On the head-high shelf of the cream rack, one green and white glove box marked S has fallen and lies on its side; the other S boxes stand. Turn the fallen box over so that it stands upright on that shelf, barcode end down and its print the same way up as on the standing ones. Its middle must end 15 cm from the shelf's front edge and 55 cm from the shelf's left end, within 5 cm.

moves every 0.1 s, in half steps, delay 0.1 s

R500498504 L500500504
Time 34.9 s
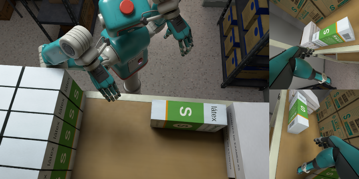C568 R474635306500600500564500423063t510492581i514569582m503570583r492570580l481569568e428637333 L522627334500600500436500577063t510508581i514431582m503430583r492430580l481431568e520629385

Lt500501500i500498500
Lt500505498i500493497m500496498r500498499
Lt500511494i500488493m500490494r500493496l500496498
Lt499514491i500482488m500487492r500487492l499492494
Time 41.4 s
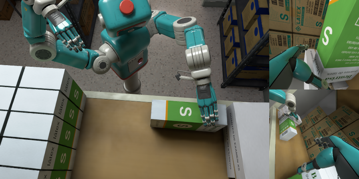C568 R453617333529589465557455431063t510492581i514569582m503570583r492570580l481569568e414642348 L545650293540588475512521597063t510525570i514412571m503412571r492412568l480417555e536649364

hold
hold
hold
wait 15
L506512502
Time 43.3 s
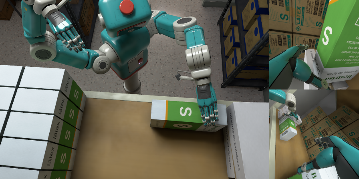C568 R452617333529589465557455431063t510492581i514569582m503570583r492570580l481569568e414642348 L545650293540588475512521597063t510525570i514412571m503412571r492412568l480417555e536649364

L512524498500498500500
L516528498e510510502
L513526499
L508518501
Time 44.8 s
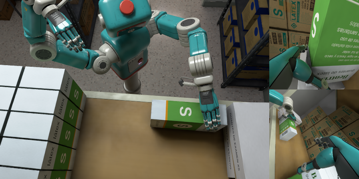C568 R453617333529589465557455431063t510492581i514569582m503570583r492570580l481569568e414642348 L549657291540588476511521597063t510525570i514412571m503412571r492412568l480417555e540652365

hold
hold
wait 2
Lt500498502i500508505m500506505r500506505l502505506
Lt500492507i500529512m500512509r500512509l502510510
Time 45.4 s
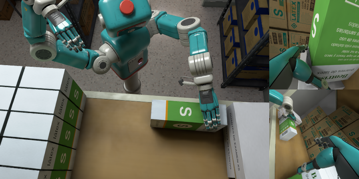C568 R452617333529589465557455431063t510492581i514569582m503570583r492570580l481569568e414642348 L549657291540588476511521597063t510525570i514412571m503413571r492412568l480417555e540652366

Lt500489508i500519510m500512508r500512508l501510510
Lt500491506i501511506m500512507r500512507l500510508
Lt500494503i502501500m500512504r500512504l500510506
Lt500503500i502502501m500511503r500511503l501512506
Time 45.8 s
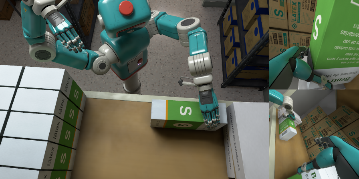C568 R452618332529589465557455431063t510492581i514569582m503570583r492570580l481569568e414642348 L548657291540588475511522597063t510514578i512423578m503427581r492427579l481430567e540652366

Lt500510493m500511501r500503501
Lt500496501i500511504m500500501r500504501l500498499
Lt501479505i500517505m500502500r500504501
Lt503464508i500522505m500505500r500505501
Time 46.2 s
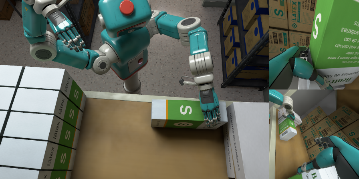C568 R453617333529589465557455431063t510492581i514569582m503570583r492570580l481569568e414642349 L549657292540588476512522597063t508517576i513426579m503432583r492432580l482437570e541652366

Lt505470506m500509500r500507501
Lt506478504i500524505m500512500r500510501
hold
Lt504481502
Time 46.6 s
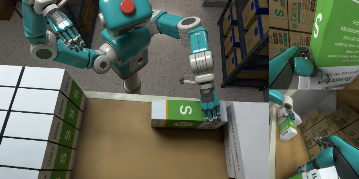C568 R453617333529589465557455431063t510492581i514569582m503570583r492570580l481569568e414642348 L549657292539588475512522597063t509504581i513427580m503433583r492432580l481434569e540652366

hold
L500502506499498497500
L492490508498498488500i501520503m500508500r500504501
L481474509499498480500
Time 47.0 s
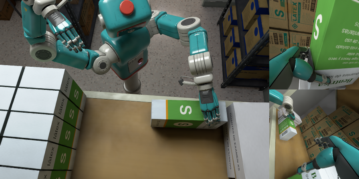C568 R452618333529589465557455431063t510492581i514569582m503570583r492570580l481569568e414642348 L549656291541588475512522597063t510507581i513430581m502436583r491435580l481434569e540652366

L466456510498500473500t502477502i501516503m500506500
L457448510496500468500r500506500
L450446512496500464500
L448450511496500462500t500477502
